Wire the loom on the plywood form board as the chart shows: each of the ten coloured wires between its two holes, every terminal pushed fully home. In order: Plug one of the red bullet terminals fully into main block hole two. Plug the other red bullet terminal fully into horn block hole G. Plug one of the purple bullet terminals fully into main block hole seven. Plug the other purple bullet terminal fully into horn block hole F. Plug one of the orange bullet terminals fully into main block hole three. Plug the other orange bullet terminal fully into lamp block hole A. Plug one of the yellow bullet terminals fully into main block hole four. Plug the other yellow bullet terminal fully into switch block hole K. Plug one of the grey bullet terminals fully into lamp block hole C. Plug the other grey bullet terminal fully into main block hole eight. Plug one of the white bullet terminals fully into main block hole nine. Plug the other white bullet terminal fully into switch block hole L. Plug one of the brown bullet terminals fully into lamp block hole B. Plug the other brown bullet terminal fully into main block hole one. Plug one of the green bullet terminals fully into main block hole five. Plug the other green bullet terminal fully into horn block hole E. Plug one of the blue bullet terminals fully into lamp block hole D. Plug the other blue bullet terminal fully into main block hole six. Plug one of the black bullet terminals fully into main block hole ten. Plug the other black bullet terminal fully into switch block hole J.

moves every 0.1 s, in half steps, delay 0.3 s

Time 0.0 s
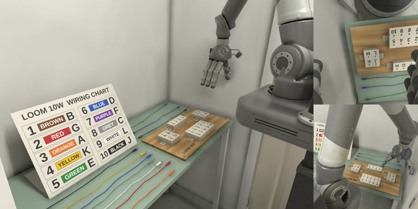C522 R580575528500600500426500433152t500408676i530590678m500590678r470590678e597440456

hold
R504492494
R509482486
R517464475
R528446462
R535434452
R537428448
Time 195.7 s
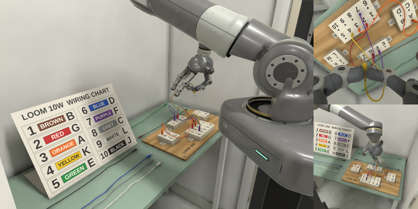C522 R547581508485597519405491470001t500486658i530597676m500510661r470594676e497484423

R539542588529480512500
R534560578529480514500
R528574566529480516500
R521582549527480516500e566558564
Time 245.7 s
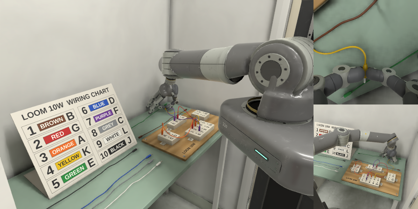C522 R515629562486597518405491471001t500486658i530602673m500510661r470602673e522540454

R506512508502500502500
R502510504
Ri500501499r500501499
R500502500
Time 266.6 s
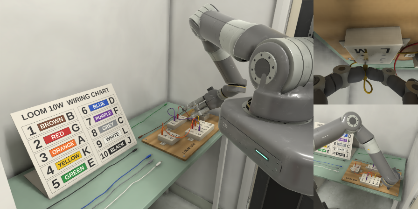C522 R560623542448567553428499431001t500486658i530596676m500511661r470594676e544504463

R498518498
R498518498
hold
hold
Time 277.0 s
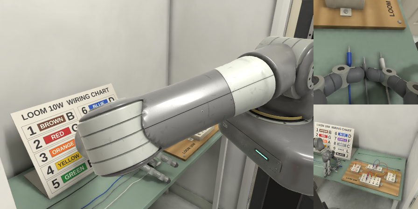C522 R493634436555572541569489428002t500486658i530624657m500511661r470625656e485539325

Rt500509495i500493506m500484490r500493506
R502504498i500492506r500492506
R502500498i500492506
R502494498i500492506r500492506
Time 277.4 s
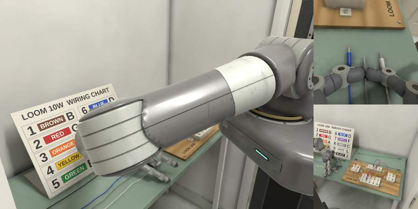C522 R493634436555572541569488428001t500486658i530619662m500510661r470622659e485539325

R502484500i500492505r500492506
R500474502i500492505r500492506
R498468502t500508495i500492505m500486492r500492505
R498468500t500506497i500492505m500490495r500492505
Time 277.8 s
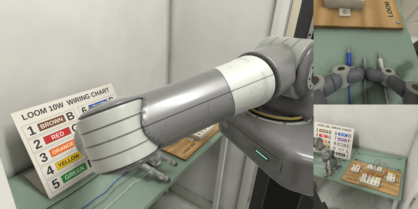C522 R494633435556573541568488428001t500485658i530610669m500510661r470615664e485538324

R500476500t500505498m500492496r500492505
R500486502i500497501r500492505
R500494502t500505497r500492505
Rr500491504
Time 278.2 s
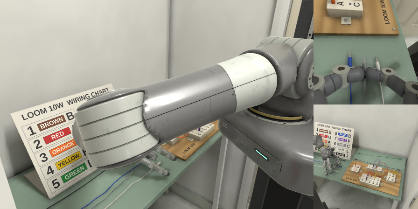C522 R493626436555573541569488428001t500485658i530600675m500510661r470606670e485534323

Ri500497501r500494503
hold
R508500492496506506500i500496502m500491495r500498501
R525498479489516515500t500506496
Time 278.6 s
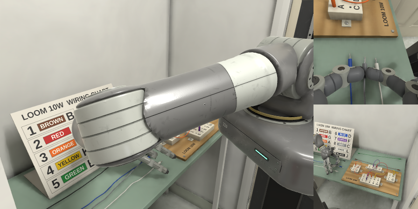C522 R493625436555572541569488428001t500485659i530599675m500510661r470596676e485534323

R540496472485522521500
R544494472485524523500
R543488476485524523500
R543484480485524523500t500507496m500489494
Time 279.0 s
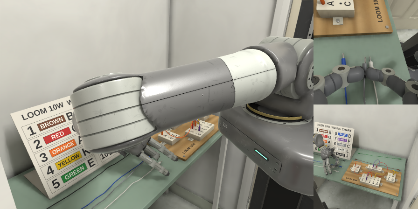C522 R498625432552580531562489422001t500485659i530595676m500510661r470595676e483526325

R545480487487524523500t500506496m500490494
R545474493487524525500m500491494e489434551
R540468500489524525500e490434562
R535464510491524525500m500491495e494432576
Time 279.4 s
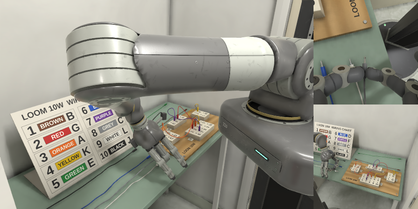C522 R508622427540591513549491413001t500485659i530595676m500510661r470595676e480510333

R531464520491524525500e493438582
R527464526491524525500
R520462531493524526500
R516464535494524528500
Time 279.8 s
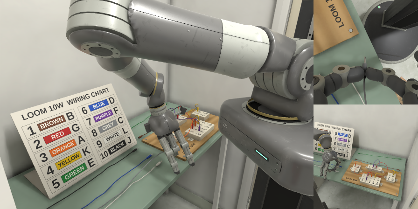C522 R515615429522597500534492406001t500485659i530595677m500510661r470595676e479496348

R512466539496524528500
R508468539497524526500
R506470542496524528500
R503472544498522528500
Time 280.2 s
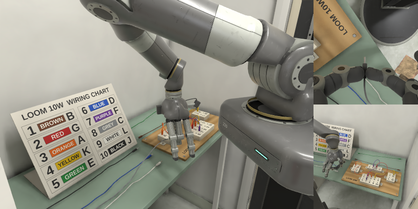C522 R518607436501600493518493402001t500485659i530595677m500510661r470595676e480483368

R503476546500522528500
R499478546502522528500
R497482546502522528500e536474572
R497486548504522528500e536482570
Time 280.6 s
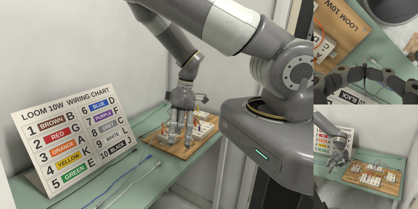C522 R519601446479597493502493400001t500485659i530595677m500510661r470595676e487474387

R497492550506524526500t500507496m500489494e538488570
R495500550506524526500t500506496m500490494e538494572
R493510548506522528500t500507495m500488493e538504576
R493522544508522529500t500509495m500487492
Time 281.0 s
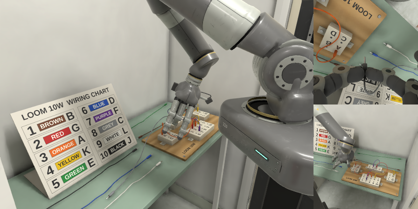C522 R517598457459591501486495401001t500485659i530595677m500510661r470595676e495469403

R496534536510522527500t500510494m500485491
R497542526510522527500t500511493m500484489
R497548514510522527500m500482488
R500550506513522525500
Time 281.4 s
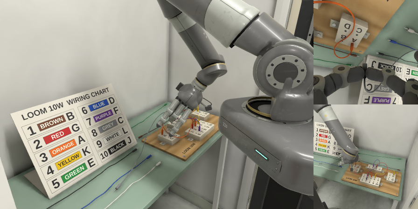C522 R515602467442580515470496405001t500485659i530595677m500510661r470595676e503472420

R500540502511518519500
R500520498
R500506496502502502500t500510493i500499500m500484490
Rt500507496m500489494r500499500
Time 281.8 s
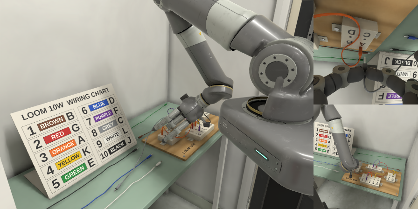C522 R515612470433567531456497410001t500485659i530595677m500510661r470595676e510482436

Rt500506496m500491495
hold
hold
Rr500501500
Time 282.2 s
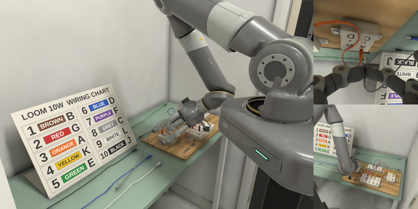C522 R515612469432566532455498411001t500485659i530594677m500510661r470594677e511482437

hold
hold
hold
hold
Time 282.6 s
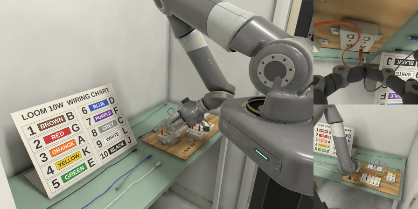C522 R515612469432566532455498411001t500485659i530594677m500510661r470594676e511483437

R500512500500500502500
R502524500
R502528500500500502500
R502526500502502502500
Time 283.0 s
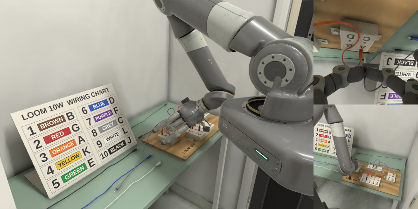C522 R515613469432566532455497411001t500485659i530594677m500510661r470595676e511484438

R502518500
R502512500500500500500
R500508500
R500506500
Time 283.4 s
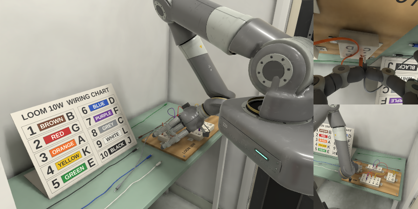C522 R515619469431565533455497411001t500485659i530594677m500510661r470594676e512489442

R500506500
hold
R500502500
hold
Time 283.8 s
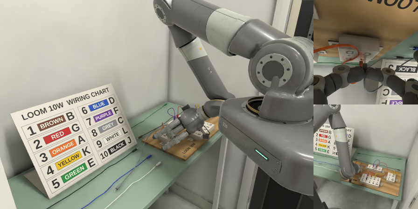C522 R515620470431565533455497411001t500485659i530594677m500510661r470594676e512491442

hold
R500502500t500509494i500504498m500487492r500503499
R500504500t500512492m500482488
R500506500t500513491i500502499m500479486r500501499
R498506500t500516489m500476483r500499500
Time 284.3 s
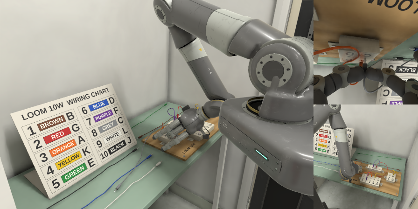C522 R515621470431565533455497411001t500485659i530594676m500510661r470595676e512491442

R498508500t500518487i500499501m500472480r500498500
Rt500520486i500498501m500469477
R498508500t500522483m500467473
R498506500t500524481m500464469
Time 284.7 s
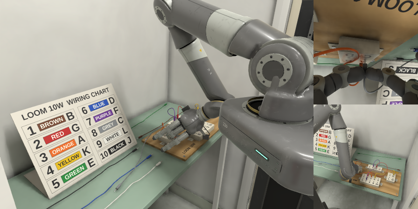C522 R515621470431565533455497411001t500486658i530596675m500510661r470596676e512492443

R498508500r500500501
R498510500
hold
R498512500
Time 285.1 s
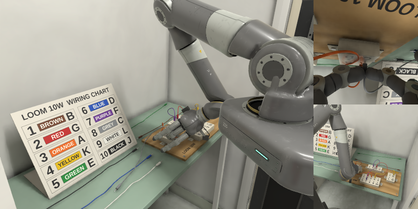C522 R515622470431565533455497411001t500486658i530595676m500510661r470595676e512492443

hold
R500514500
R500510500
R500512498
